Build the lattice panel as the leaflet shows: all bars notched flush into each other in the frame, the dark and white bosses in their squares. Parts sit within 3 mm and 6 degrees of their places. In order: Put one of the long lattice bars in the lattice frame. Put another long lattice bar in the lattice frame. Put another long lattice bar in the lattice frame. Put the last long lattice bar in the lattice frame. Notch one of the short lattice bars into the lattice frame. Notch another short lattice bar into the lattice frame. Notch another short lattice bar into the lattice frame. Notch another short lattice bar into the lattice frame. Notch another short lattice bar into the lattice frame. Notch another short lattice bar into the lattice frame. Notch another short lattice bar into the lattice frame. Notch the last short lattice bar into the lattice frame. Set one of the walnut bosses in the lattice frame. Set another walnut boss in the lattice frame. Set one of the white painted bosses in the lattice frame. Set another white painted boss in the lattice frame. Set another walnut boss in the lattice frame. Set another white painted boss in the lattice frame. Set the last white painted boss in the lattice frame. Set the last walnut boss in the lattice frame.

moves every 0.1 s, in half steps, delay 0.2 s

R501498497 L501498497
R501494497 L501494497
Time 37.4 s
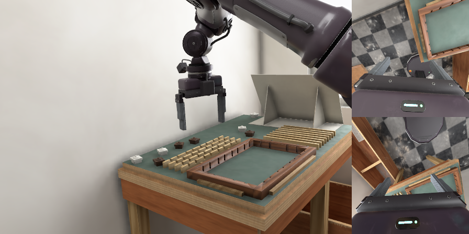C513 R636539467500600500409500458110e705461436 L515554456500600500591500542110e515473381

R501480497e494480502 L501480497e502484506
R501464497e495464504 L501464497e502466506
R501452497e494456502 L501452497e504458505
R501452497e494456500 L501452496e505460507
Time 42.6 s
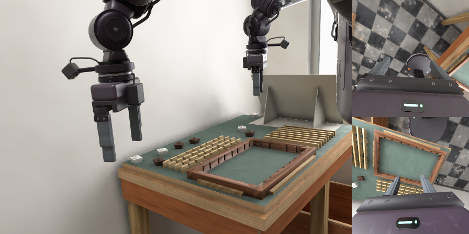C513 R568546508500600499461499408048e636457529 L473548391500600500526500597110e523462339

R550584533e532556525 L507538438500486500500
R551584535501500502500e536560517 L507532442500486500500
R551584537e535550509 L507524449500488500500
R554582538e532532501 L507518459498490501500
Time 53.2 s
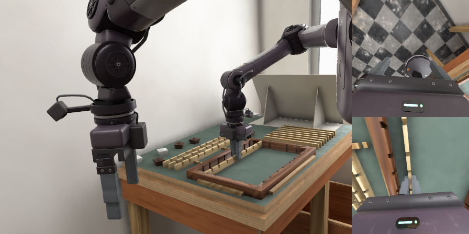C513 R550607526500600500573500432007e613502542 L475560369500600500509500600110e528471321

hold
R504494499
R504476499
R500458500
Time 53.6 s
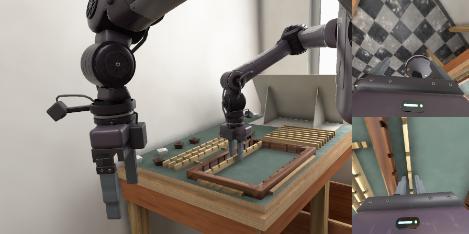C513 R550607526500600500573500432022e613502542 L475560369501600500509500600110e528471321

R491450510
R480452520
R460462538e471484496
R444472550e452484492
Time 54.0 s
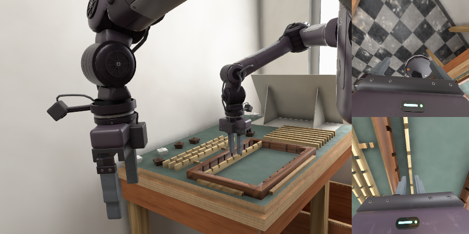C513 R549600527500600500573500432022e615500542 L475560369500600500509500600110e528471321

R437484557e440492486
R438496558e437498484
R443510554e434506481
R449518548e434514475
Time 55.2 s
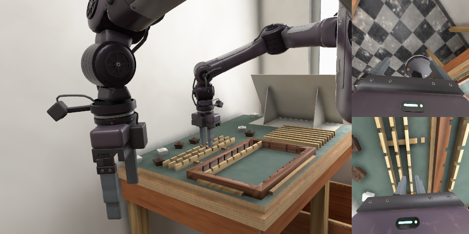C513 R525599549500600500573500432022e593500535 L475560369500600500509500600110e528471321

R506532500
R504536501
R502530499
R503518497
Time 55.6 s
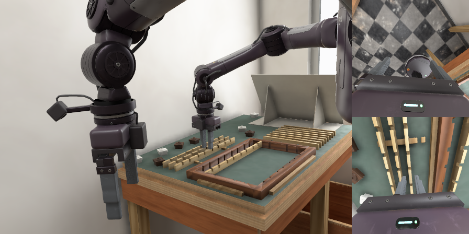C513 R526603549500600500573500432022e592502534 L475560369501600500509500600110e528471321

hold
hold
R502498499500500500478
hold
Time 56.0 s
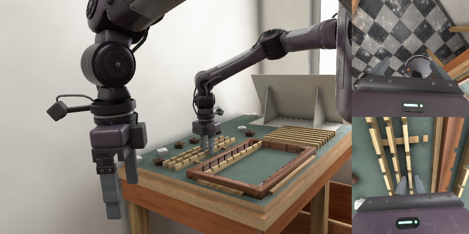C513 R526608549500600500573500432022e591504534 L475560369500600500509500600110e528471321

hold
hold
R504498499
hold
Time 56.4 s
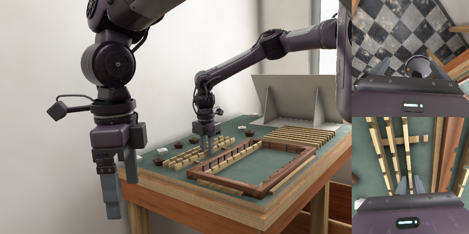C513 R525608549500600500573500432014e591504534 L475560369500600500509500600110e528471321

R504496501
R502488499
R502476499
R502462499
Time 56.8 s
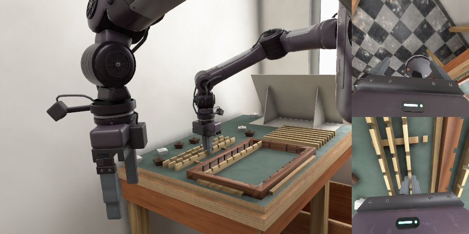C513 R526607549500600500573500432007e591504534 L475560369501600500509500600110e528471321

R505452496
R522454479497500499500
R542462464496500495500
R559474447493500492500
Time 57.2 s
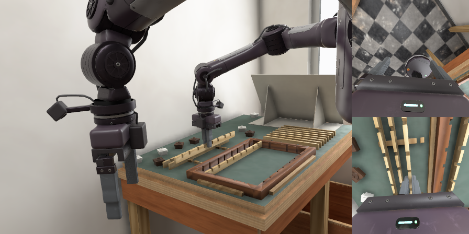C513 R526599548500600500573500432007e593501535 L475560369501600500509500600110e528471321

R573484436490500491500e539488514 Le495498510
R577494432490500491500
R577500430490500491500
R573508431492500490500
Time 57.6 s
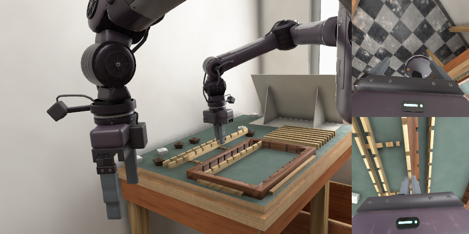C513 R540594536506600495573492432007e603497539 L475560369500600500509500600110e528471321

R569514437492500490500
R551520454493500492500
R532522471494500496500
R515514488
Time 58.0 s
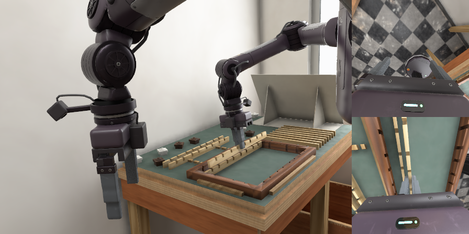C513 R555597522513599489572483433007e612499542 L475560369500600500509500600110e528471321

R505506496
R502500499
hold
R502498499
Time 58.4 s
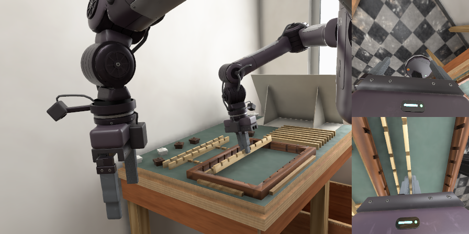C513 R558600519514598487572481433007e614500542 L475560369501600500509500600110e528471321

R501504497
R501512496
R499510496
R496502495
R497502499501500502500
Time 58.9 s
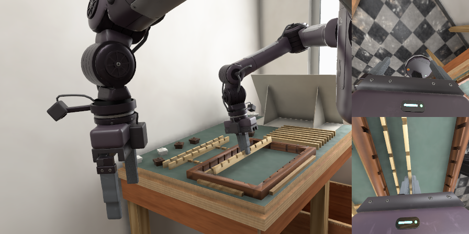C513 R558601519514598487572481433007e613501542 L475560369500600500509500600110e528471321

R498504505503500503500
R501508504510500511500
R506506498517500517500
R503504497515500518500e520494503
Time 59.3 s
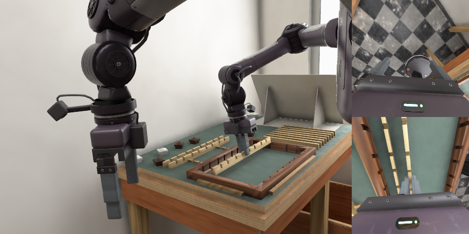C513 R557601519513598488572482433007e613501542 L475560369500600500509500600110e528471321

R504504499511500513500
R504502499507500508500
hold
hold
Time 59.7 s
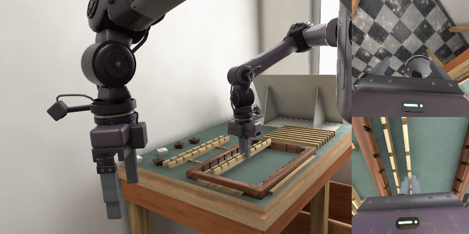C513 R557603519501600499573499432007e619500542 L475560369500600500509500600110e528470321

R502508499
R504516499
R504518499
R504516499
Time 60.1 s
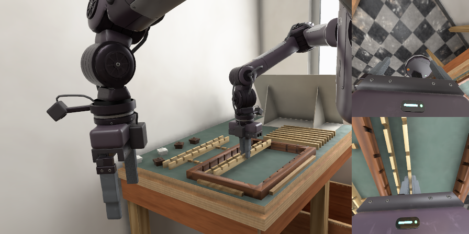C513 R557604519500600500573500432007e619501542 L475560369501600500509500600110e528471321

hold
hold
R502502499500500500515
hold
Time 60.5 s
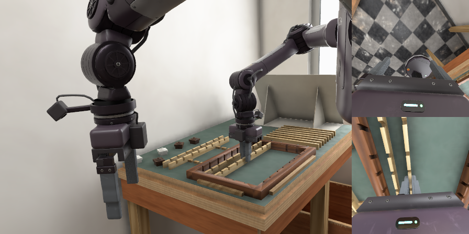C513 R557607519500600500573501432007e618502542 L475560369500600500509500600110e528471321

hold
hold
R502496499
R503478497
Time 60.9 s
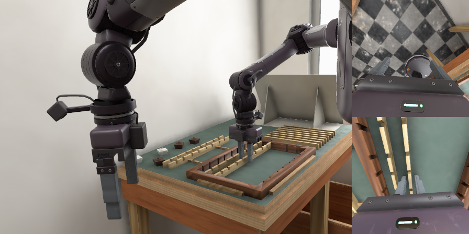C513 R557607519500600500573501432022e618502542 L475560369500600500509500600110e528471321

R500458500
R486448514
R472450527
R452460545
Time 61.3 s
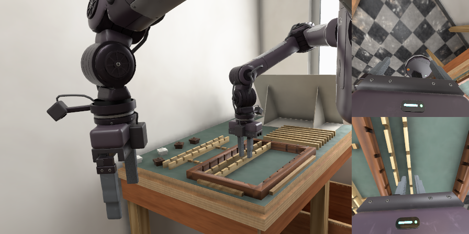C513 R557601519500600500573501432022e620501543 L475560369500600500509500600110e528471321

R437472561
R430482566
R428490566e430492483
R431498567e424494478
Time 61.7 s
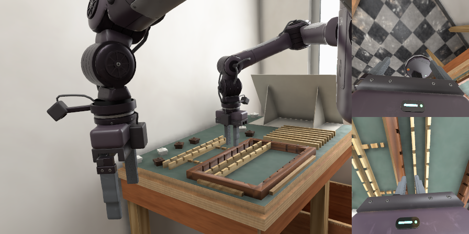C513 R545594530500600500573500432022e615498542 L475560369500600500509500600110e528471321

R431502567
R433512562
R440518558
R456524543
